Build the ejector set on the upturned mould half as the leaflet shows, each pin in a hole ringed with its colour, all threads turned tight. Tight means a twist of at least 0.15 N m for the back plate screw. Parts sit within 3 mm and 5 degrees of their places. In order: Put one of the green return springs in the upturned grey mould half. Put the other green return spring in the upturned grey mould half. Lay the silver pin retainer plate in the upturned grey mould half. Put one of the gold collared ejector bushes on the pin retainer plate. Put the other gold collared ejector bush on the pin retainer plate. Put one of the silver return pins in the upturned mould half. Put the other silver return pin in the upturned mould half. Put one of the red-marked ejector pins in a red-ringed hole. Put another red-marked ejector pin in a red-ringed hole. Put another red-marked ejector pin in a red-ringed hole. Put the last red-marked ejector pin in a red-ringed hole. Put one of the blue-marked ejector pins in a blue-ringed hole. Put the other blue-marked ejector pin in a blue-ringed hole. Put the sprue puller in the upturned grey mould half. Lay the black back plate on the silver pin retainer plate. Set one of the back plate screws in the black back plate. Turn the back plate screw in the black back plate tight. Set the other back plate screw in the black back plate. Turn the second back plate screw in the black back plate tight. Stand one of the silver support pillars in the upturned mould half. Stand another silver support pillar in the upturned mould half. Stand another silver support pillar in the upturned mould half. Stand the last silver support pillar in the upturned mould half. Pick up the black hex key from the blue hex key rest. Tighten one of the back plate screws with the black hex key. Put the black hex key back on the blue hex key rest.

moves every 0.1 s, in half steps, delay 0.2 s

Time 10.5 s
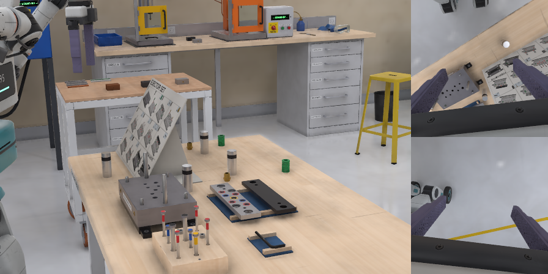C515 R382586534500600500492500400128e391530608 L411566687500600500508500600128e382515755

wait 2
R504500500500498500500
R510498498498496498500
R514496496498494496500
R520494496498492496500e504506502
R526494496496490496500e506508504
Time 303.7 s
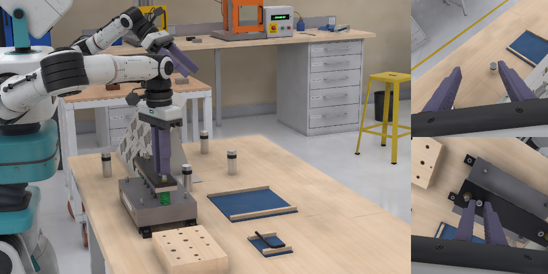C515 R469622620500600501439500579017e427548558 L487579738572564474467500406072e389568802

R543458547504492494500
R561482569508490492511
R567496579510490492500e541488557
R569500579510490490516e539490559
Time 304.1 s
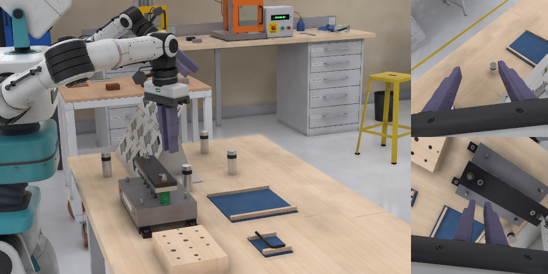C515 R476611628504600503435500576017e430543563 L487579738573564474467500406072e389568802

R569500577510488490500
R569500579510488490505
R569500579510490490500
R569500579512490488505
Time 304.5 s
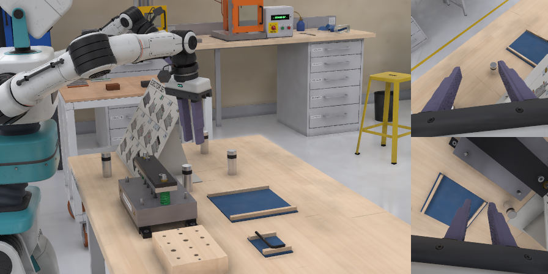C515 R491610646509599511429499570039e439542576 L487579739573564475467500406072e389568802

R571500579512488488500
R571502577510488490505
R567502581510490490500
R564504583512490488503
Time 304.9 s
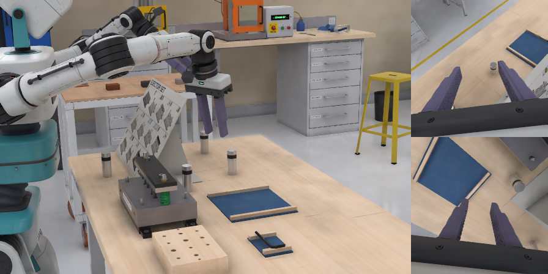C515 R508610666515597521422499563048e448546596 L487579738572564475467500406072e389568802

R554508589512488488500
R540516593512488488500
R524522598512488488500
R510528598512488490500
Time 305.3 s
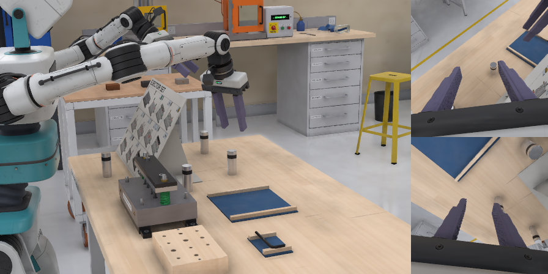C515 R519611683519594529418499557051e452551609 L487579738572564475467500406072e389568802

R496532598514488492500
R488536594512490492500
R487546580510492492500
R489554564510492494500
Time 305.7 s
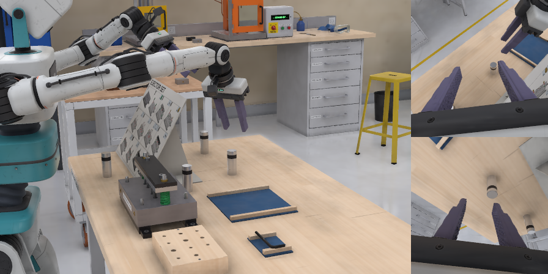C515 R519618705522589539413500549051e453558622 L487579739572564475467500406072e389568802

R495550538e498524518
R498540514
R500522502
hold
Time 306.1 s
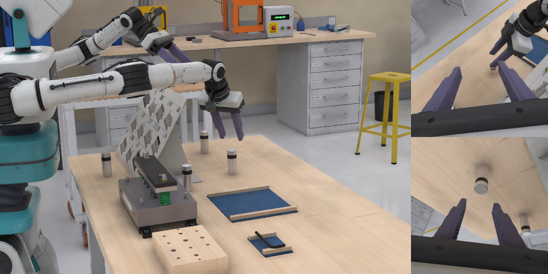C515 R517629716523587545411500545051e453565629 L487579739572564474467500406072e389569802

hold
hold
R500520500
R500538498
R500546498
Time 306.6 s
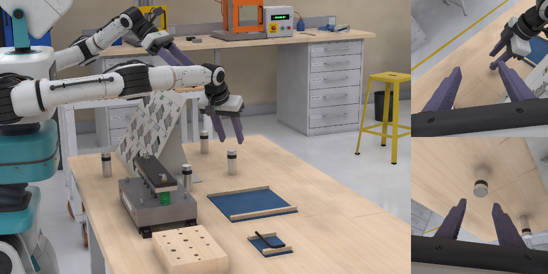C515 R517631716523586545411500545051e453567630 L487579739572564474467500406072e389569802

R502538498
R500522498
hold
hold
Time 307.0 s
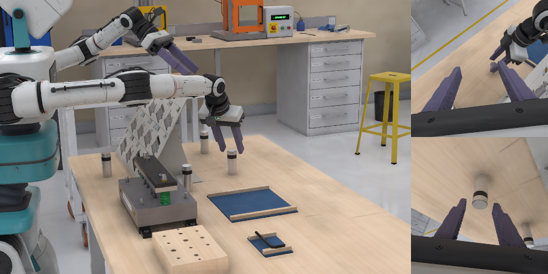C515 R517640716523586545411500545051e453571630 L487579739572564474467500406072e389569802

R500500500500500500460
R500500500500500500460
R500500500500500500460
hold
R500500500500500500460
R500500500500500500472
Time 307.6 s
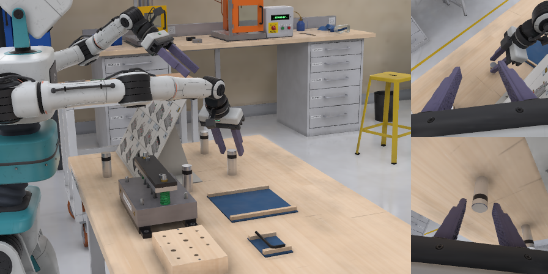C515 R517640716523586545411500545049e453571630 L487579739572564474467500406072e389569802

R500496500
R500478498500498500500
R500454492
R501438468500492500500
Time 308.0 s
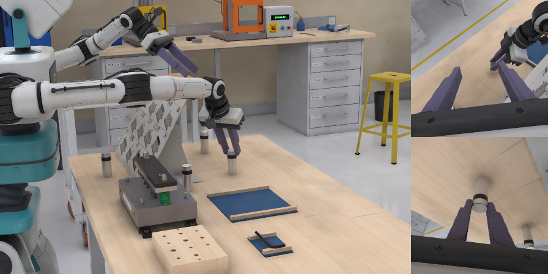C515 R517640716523586545411500545029e453571629 L487579739572564474467500406072e389569802

R501436440500486500500
R503446418502482500500
R500456410502480500500
R502460408500480500500
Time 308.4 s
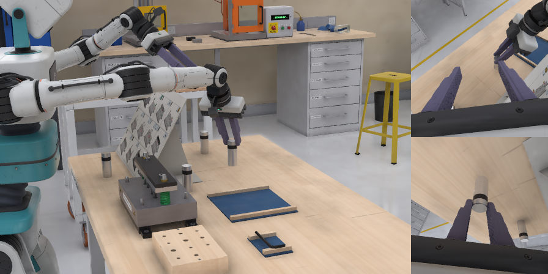C515 R518629709520587546408500539029e454565622 L487579739572564474467500406072e389569802

R500460408500480500500
R496462408500478500500
R492464406500478500500
R484468406500478500500
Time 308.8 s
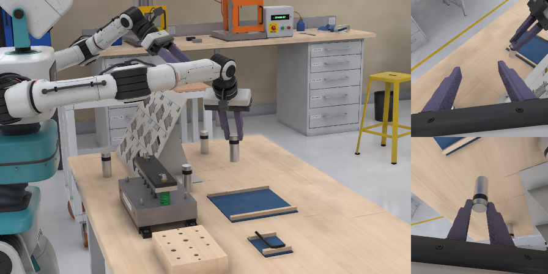C515 R518620688513587549403500525029e454563605 L487579739572564474467500406072e389569802

R476472408500478500500
R468478409500478500500
R460480411500478500500
R450484413500478502500e469492433
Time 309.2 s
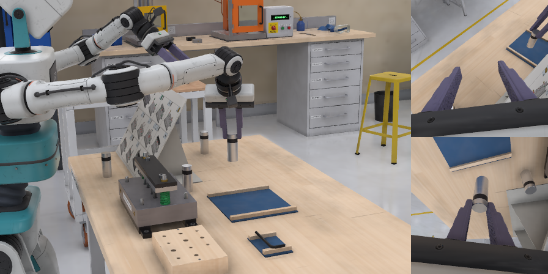C515 R514613665503587550400501506029e450562586 L487579739572564474467500406072e389569802

R442488417500478502500
R437494419500478500500
R433496423500478500500
R431498425500480502500
